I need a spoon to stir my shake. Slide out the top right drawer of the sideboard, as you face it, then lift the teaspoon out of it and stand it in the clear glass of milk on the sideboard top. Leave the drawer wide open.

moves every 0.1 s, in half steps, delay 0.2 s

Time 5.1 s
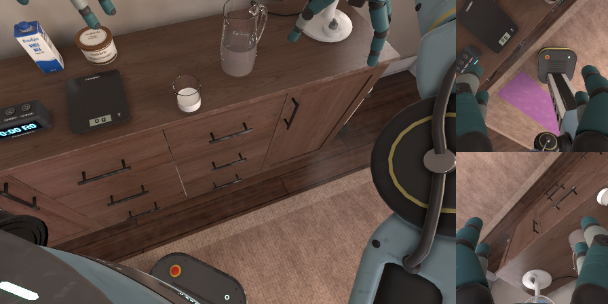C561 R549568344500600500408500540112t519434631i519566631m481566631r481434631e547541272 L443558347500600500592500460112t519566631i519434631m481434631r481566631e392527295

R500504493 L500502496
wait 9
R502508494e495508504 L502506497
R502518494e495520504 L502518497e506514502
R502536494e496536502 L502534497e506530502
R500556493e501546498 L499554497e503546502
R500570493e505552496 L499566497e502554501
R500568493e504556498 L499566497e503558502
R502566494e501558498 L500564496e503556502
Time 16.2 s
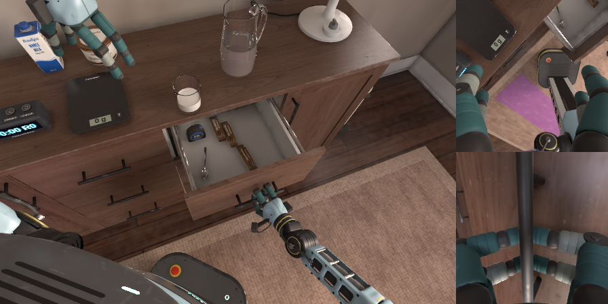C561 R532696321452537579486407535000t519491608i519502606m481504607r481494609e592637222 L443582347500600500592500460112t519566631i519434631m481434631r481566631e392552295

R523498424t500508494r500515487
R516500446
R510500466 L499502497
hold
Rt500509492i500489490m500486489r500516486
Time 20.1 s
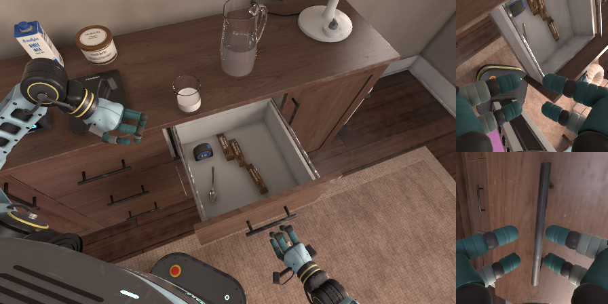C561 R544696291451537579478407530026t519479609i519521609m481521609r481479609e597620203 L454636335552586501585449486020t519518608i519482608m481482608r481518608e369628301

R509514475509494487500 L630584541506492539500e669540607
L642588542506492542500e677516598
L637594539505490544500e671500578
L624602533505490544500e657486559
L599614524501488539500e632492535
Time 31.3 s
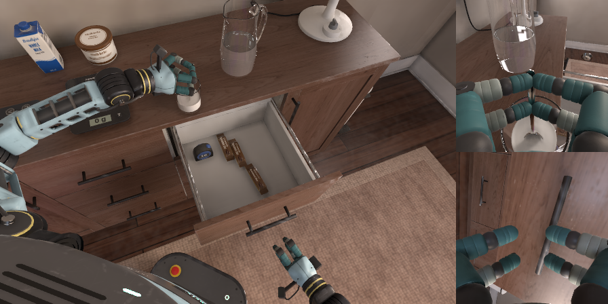C561 R547698284451537579466409522026t519479609i519521609m481521609r481479609e596618201 L483629385576531557560500420000t519507609i519493608m481493609r481507608e377623313

hold
hold
hold
hold
L499500497
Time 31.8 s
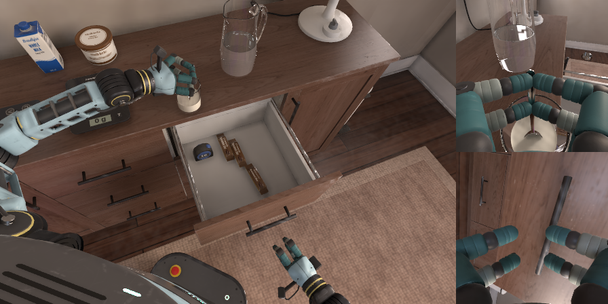C561 R547698284451537579466409522026t519479609i519521609m481521609r481479609e597618201 L483629385576531557560500420000t519507609i519493608m481493609r481507608e377623313

hold
hold
Lt500500499i500500501m500500499r500500499
Lt500507500i500493501m500494500r500507500
Lt500513501i500486502m500487501r500514501
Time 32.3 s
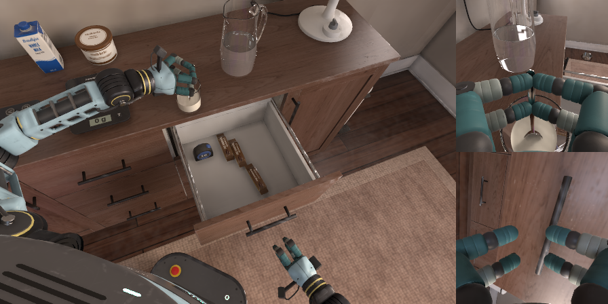C561 R547698284451537579466409522026t519479609i519521609m481521609r481479609e597618201 L483629385576531557560500420000t519507609i519493608m481493609r481507608e377623313

Lt500514501i500485501m500485501r500515501
Lt500510500
hold
hold
hold
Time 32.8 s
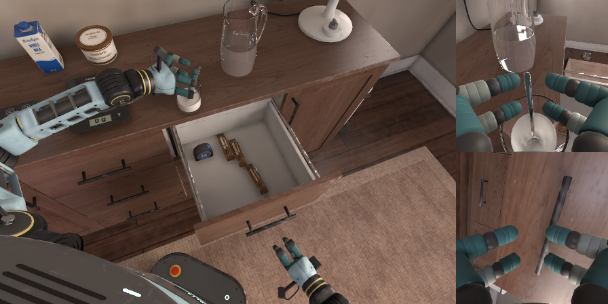C561 R547698284451537579466409522026t519479609i519521609m481521609r481479609e596618201 L483629385576531557560500420026t519521609i519479609m481479609r481521609e377623313

L498500496
L493496493
L484488485
L470476476
L456460465
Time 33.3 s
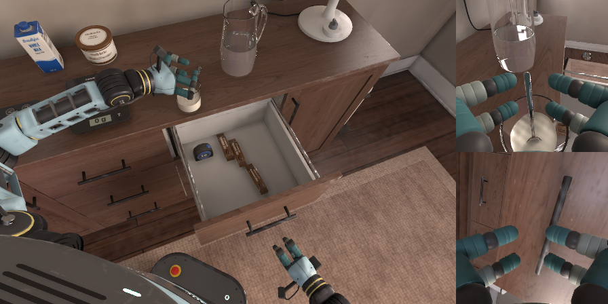C561 R547698284451537579466409522026t519479609i519521609m481521609r481479609e597618201 L483629385576531557560500420030t519523609i519477609m481477609r481523609e377623313

L444444457
L439434451
L435426449
L442432453
L455444463
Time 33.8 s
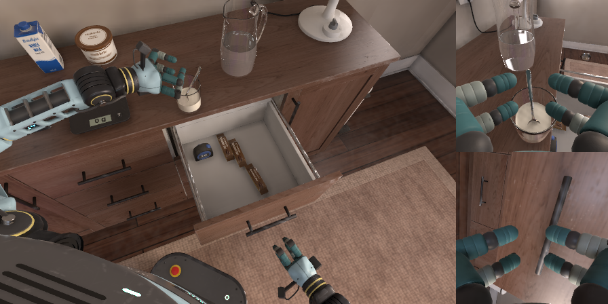C561 R547698284451537579466409522026t519479609i519521609m481521609r481479609e597618201 L475621379576531557560500420030t519523609i519477609m481477609r481523609e369614306

L470464476
L485480486
L493492493
hold
hold
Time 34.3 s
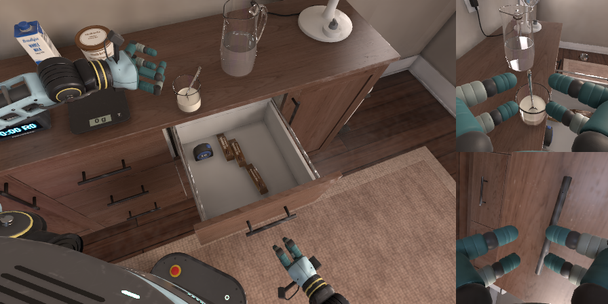C561 R547698284451537579466409522026t519479609i519521609m481521609r481479609e597618201 L466611373576531557560500420030t519523609i519477609m481477609r481523609e362603297

hold
hold
hold
hold
hold
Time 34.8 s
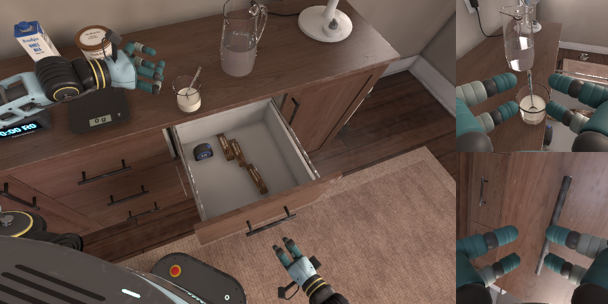C561 R547698284451537579466409522026t519479609i519521609m481521609r481479609e597618201 L466610372576531557560500420030t519523609i519477609m481477609r481523609e362603297

hold
hold
hold
hold
hold
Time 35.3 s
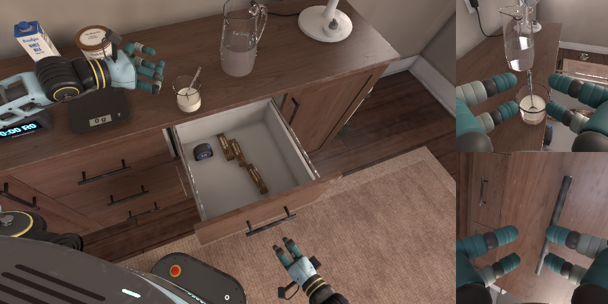C561 R547698284451537579466409522026t519479609i519521609m481521609r481479609e597618201 L466610373576531557560500420030t519523609i519477609m481477609r481523609e362603297

hold
hold
hold
hold
hold
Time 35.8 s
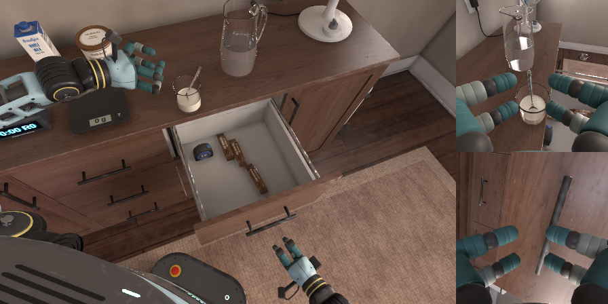C561 R547698284451537579466409522026t519479609i519521609m481521609r481479609e597618201 L466610373576531557560500420030t519523609i519477609m481477609r481523609e362603297

done
